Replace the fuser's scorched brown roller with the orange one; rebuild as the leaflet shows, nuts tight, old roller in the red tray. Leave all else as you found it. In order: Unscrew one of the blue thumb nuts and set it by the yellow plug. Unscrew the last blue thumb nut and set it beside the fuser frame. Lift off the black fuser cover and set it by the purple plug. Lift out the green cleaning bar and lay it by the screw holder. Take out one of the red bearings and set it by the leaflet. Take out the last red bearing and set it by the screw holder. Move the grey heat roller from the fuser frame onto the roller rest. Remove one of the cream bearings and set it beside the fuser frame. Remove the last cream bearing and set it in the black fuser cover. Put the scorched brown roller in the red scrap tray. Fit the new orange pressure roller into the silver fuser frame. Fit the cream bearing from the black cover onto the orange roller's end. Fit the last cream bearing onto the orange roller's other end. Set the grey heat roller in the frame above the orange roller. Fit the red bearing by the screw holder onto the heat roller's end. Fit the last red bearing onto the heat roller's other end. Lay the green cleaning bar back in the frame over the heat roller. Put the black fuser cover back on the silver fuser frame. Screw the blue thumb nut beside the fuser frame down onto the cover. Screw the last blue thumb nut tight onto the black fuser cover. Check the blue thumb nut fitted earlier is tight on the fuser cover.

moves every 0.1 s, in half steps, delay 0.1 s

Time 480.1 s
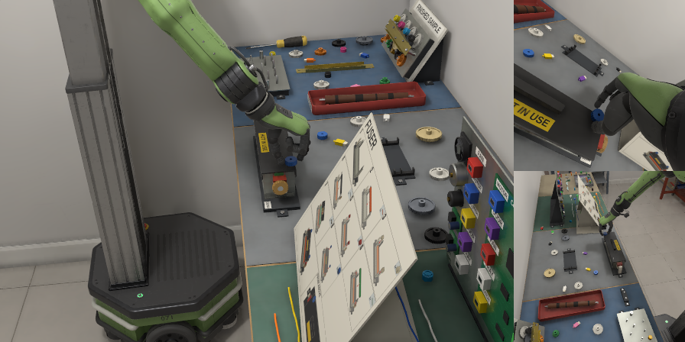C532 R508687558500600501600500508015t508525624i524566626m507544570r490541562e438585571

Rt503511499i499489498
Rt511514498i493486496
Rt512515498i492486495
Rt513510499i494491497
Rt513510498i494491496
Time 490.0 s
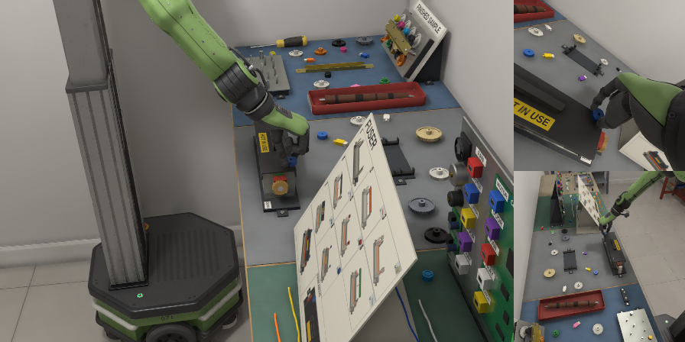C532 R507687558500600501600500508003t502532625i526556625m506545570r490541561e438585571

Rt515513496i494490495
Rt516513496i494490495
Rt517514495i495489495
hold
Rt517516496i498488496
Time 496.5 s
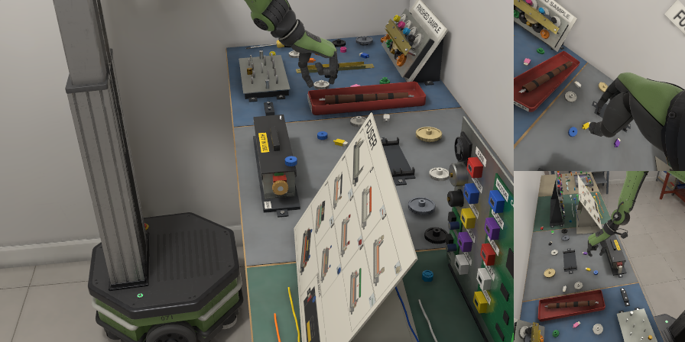C532 R528672619506600502599494509022t515521624i515572625m506543574r490540566e469564588

R501550502e505544504
R501548502e501544502
R500546500e500544500
R501548502e501544502
R501548502e503542501
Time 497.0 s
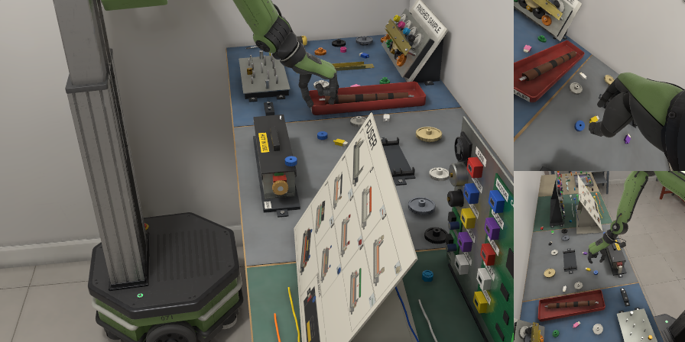C532 R528686619505600501600495508022t515521624i515572625m506543574r490540566e470577589

R501548502e501544502
R503548501e501544502
R503548501e501544502
R501544502e499544498
R501538502e492544493
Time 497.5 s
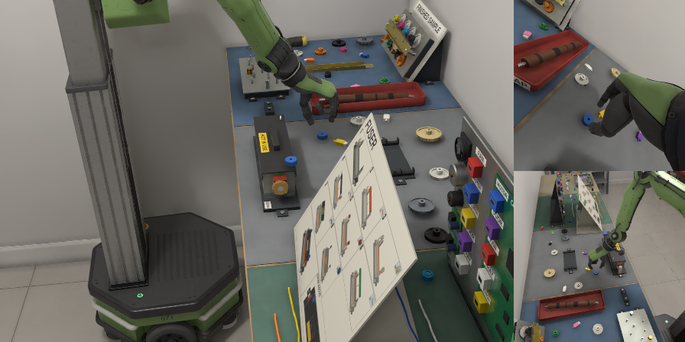C532 R528698619505600501600495508022t515521624i515572625m506543574r490540566e471589589

R501526502e489536492
R500512500
hold
hold
hold
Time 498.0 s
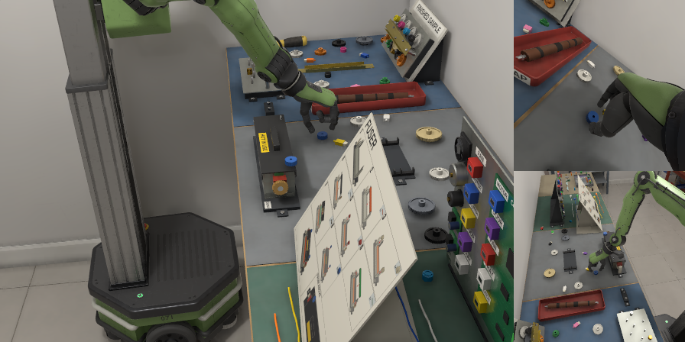C532 R529702620506600502599494509022t515521624i515572625m506543574r490540566e469596588

hold
R499512503498500505500
R501522506496502509500
R504522507496502509500
R502516504497502506500
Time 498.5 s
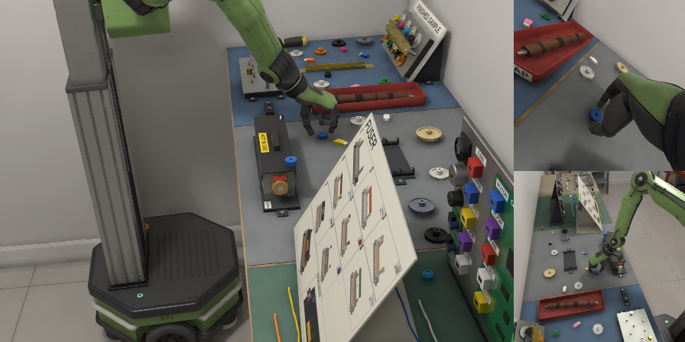C532 R529705620502600500600498508022t515521624i515572625m506543574r490540566e473595592

R500510500
hold
hold
Rt500503500i500497500
Rt500507500i500493500
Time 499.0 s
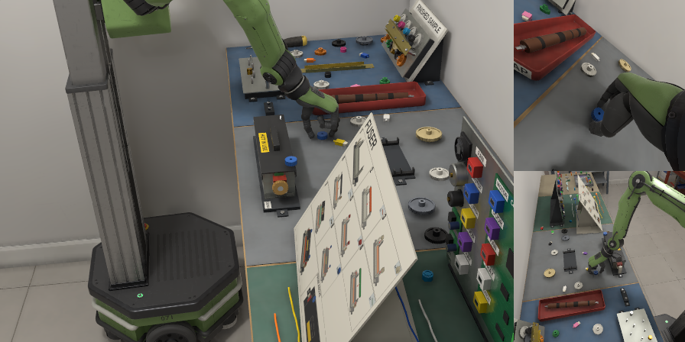C532 R529707620500600499600500507022t515521624i515572625m506543574r490540566e477595595

Rt500504500i500496500m500500499r500500499
Rt500501500m499500500r500500499
Rt500503500i500496500m500500501r500500499
Rm500500501r500500501
Rr500500501
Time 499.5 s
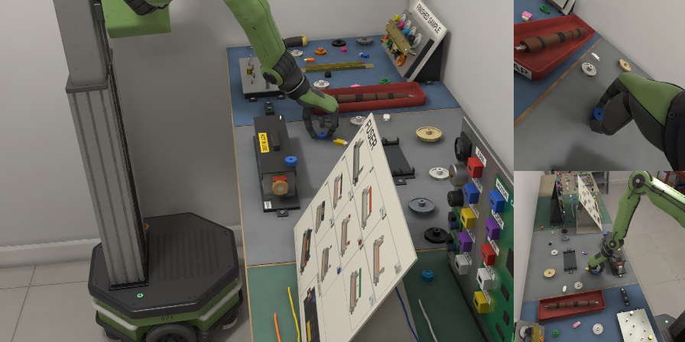C532 R529707620500600499600500507013t515527624i516566625m506543574r490540565e477595595

Rt500499500i499500500
Rt500504499i500495498m500500499r500500499
Rt500507499i501492498m500500497r500500497
Rt500506499i501494499
Rm500500497r500500497
